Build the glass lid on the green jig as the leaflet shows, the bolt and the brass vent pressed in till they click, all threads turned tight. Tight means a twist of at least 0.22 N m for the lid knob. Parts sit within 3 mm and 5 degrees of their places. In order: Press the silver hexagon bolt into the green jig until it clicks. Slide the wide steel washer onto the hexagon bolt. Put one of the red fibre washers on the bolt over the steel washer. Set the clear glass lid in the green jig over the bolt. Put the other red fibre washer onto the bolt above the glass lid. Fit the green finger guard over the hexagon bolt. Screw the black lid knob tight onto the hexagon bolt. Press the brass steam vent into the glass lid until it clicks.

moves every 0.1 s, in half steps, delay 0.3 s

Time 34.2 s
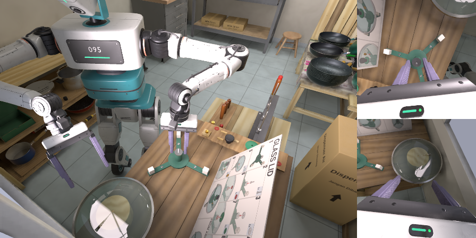C546 R429653329536583457423500436110e334586379 L505662363499599486400500510043e560592424

L568496569500558500500
L574510574500562500500e499482625
L573512576500564500500e486484619
L574512574500564500500
L578512576501564498500
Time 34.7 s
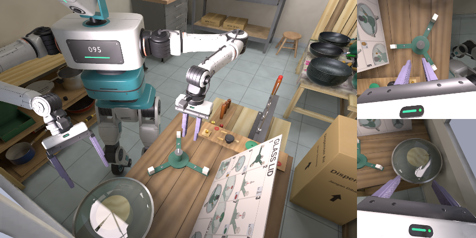C546 R429653329536583457423500436110e333586379 L522656380492599488417500556038e563586451

L576512575501566498500
L574514574501564498500e472492569
L568526569500558500500e475500553
L557536556500548500500
L535538533501530498500
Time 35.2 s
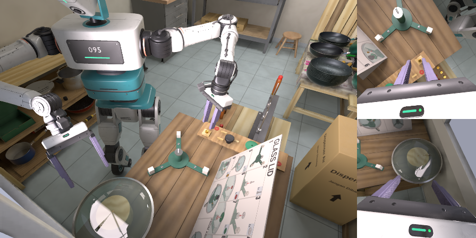C546 R429653329536583457423500436110e333586379 L542659399487599494459500591038e556581477

L513534514
L504520502501502498500
hold
hold
hold
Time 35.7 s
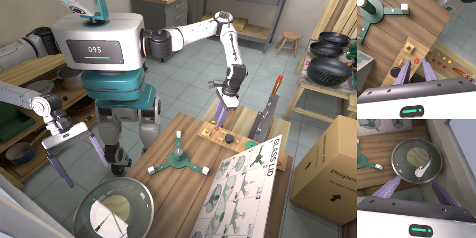C546 R429653329536583457423500436110e333586379 L550668407486599497482500598038e554581481

hold
L500516500
L498532499
L498540499
L497540501
L499530502
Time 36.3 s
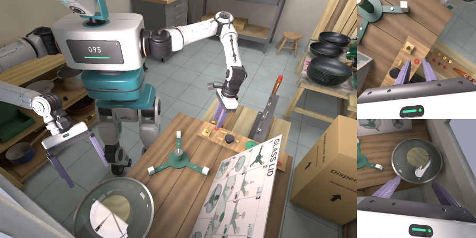C546 R429653329536583457423500436110e334586379 L550673407486599498482500598038e554581480

L500518500
L500508500
L500502500
hold
L500502500500500500483
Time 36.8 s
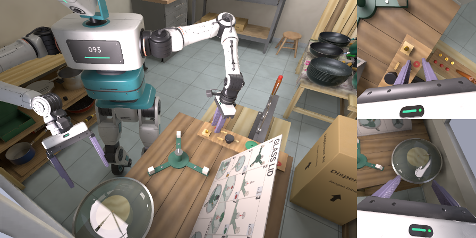C546 R429653329536583457423500436110e334586379 L550678407486599497482500598038e555581477

hold
hold
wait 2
L500502500500500500497
hold
hold
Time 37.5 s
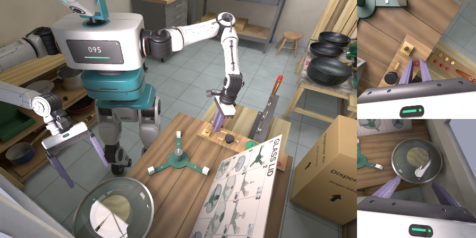C546 R429653329536583457423500436110e333586379 L549678407487599497482500598022e555581477

L500502500500500500496
L500502500500500500508
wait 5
L500488500
L500470500e494504512
L497446496500502500500e493504514
L488430489501504503500
L468438470502508501500
L447456450500514500500
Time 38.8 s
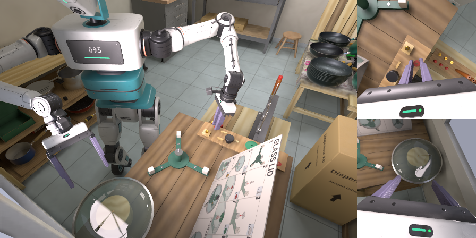C546 R429653329536583457423500436110e334586379 L549672406487599497483500598022e554582480

L434472439500518500500
L429482437499518502500
L430486435499518502500
L430488435500520500500
L430488435500520500500
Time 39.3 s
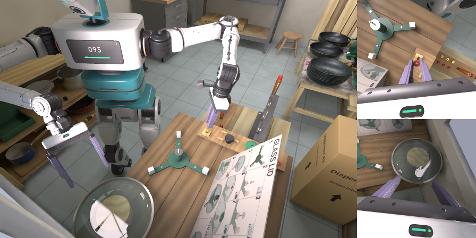C546 R429653329536583457423500436110e334586379 L535660393486599499495500600022e560583467

L430486435500518500500
L431486433499518502500
L431488433499518502500
L437496438500518500500
L449504447498514499500
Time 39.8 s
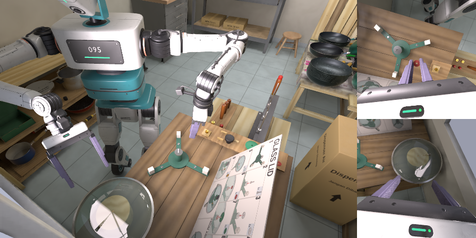C546 R429653329536583457423500436110e334586379 L513656373486599503516499599022e563588438

L471514465497508501500
L491520482499504502500
L501516494
hold
hold
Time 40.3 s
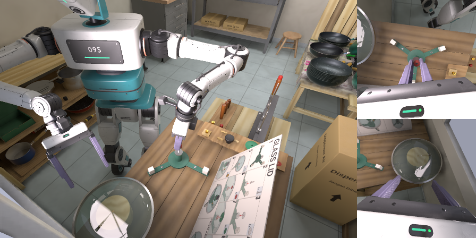C546 R429653329536583457423500436110e334586379 L504658363486599504525500597022e559592420

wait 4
L497502501
L495504502
L496508503
L499510502
L500518500
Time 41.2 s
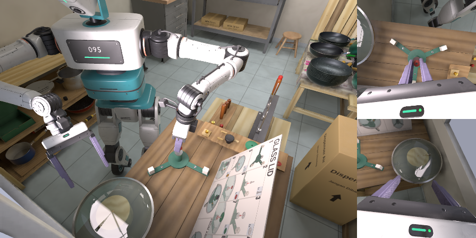C546 R429653329536583457423500436110e333586379 L504659363486599504525500597022e559592420

L500524500
L500524500
L500518500
L500508500
L500502500
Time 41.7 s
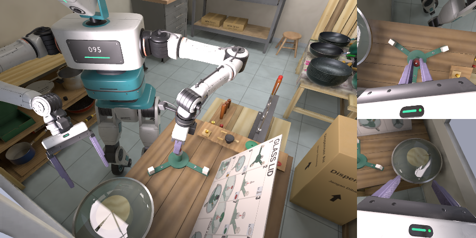C546 R429653329536583457423500436110e333586379 L503664363486599504525500597022e559594420

hold
hold
L500500500500500500512
hold
hold
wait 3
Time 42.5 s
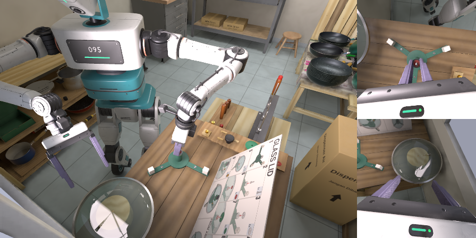C546 R429653329536583457423500436110e334586379 L503666363486599504525500597034e559594420

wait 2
R496500495500494500500 L500482500e501488498
R491500491500486500500 L498464495500500500540
R485504486500478500500 L493448474499500497540
R481510479500474500500 L486444452499498497540
R482524482500476500500 L480464425498496495540
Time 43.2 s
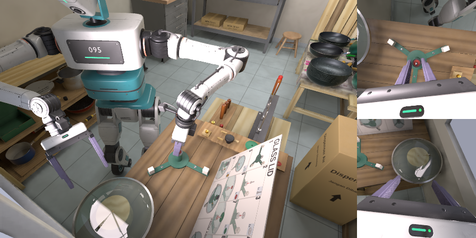C546 R428653328539583460428500430110e332586379 L503660362487599504525500597034e559592419

R487536486498482499500 L475488404499494493540
R493534492498490499500 L473500394499494493540
R496524495500496500500 L473502394496494494536
R498512499 L473502394496494494500e435498421
L473502394496494494500e427494424
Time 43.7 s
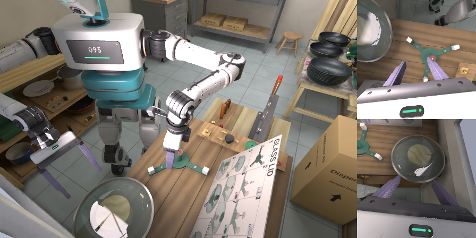C546 R424660324545583467441500419110e328591381 L497654341491600503521499598075e548592399

L474504392497496492500e415490425
L473506394497496492500
L475510400495494493500
L479516413494494495500
L489524443
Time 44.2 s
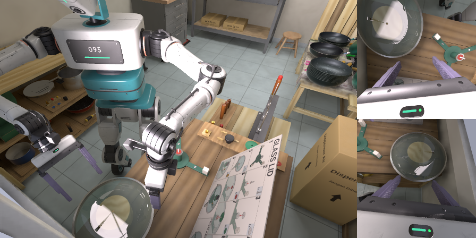C546 R424662324545583467441500419110e328592381 L489654312497600502516498599110e525591378

L496530473497500496500
L501520489
hold
hold
L500502500
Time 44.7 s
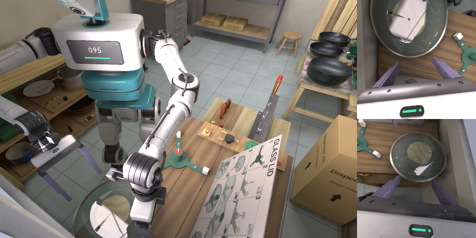C546 R424662324545583467441500419110e328592381 L486660299500600501514499599110e509593370

hold
hold
hold
R502512501 L503514499
R502526501 L503528499
R501536498 L501536498
